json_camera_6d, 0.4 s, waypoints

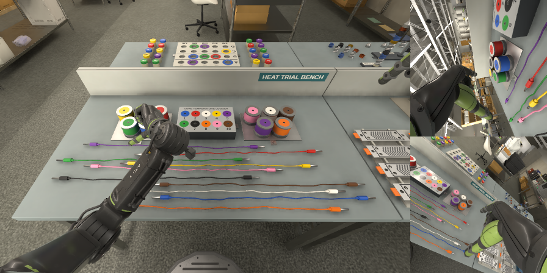R 343 -66 310, 0 64 77, 0 -77 64, 72, tips 15 -12 123, 15 106 124, 6 43 74, -10 40 66, -21 39 60. L -216 -30 589, -82 22 52, -13 83 -55, 72, tips 15 12 123, 15 -106 124, 6 -44 74, -10 -40 66, -21 -39 60. Base. Head 0 50. Camera 590, 0 -64 -77
{"right": {"position": [0.343, -0.066, 0.310], "rotation": [-1.000, 0.000, -0.001, -0.001, -0.766, 0.643], "gripper": 0.072, "thumb": [0.015, -0.012, 0.123], "index": [0.015, 0.106, 0.124], "middle": [0.006, 0.043, 0.074], "ring": [-0.010, 0.040, 0.066], "little": [-0.021, 0.039, 0.060]}, "left": {"position": [-0.216, -0.030, 0.589], "rotation": [0.554, 0.519, 0.651, -0.127, 0.825, -0.550], "gripper": 0.072, "thumb": [0.015, 0.012, 0.123], "index": [0.015, -0.106, 0.124], "middle": [0.006, -0.044, 0.074], "ring": [-0.010, -0.040, 0.066], "little": [-0.021, -0.039, 0.060]}, "base": [0.000, 0.000, 0.000], "head": [-0.001, 0.873]}

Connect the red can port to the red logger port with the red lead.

{"right": {"position": [0.343, -0.066, 0.310], "rotation": [-1.000, 0.000, -0.001, -0.001, -0.767, 0.642], "gripper": 0.072, "thumb": [0.015, -0.012, 0.123], "index": [0.015, 0.106, 0.124], "middle": [0.006, 0.043, 0.075], "ring": [-0.010, 0.040, 0.066], "little": [-0.021, 0.039, 0.060]}, "left": {"position": [-0.217, -0.006, 0.593], "rotation": [0.615, 0.501, 0.609, -0.062, 0.800, -0.597], "gripper": 0.072, "thumb": [0.015, 0.012, 0.123], "index": [0.015, -0.106, 0.124], "middle": [0.006, -0.043, 0.074], "ring": [-0.010, -0.040, 0.066], "little": [-0.021, -0.039, 0.060]}, "base": [0.000, 0.000, 0.000], "head": [-0.001, 0.873]}
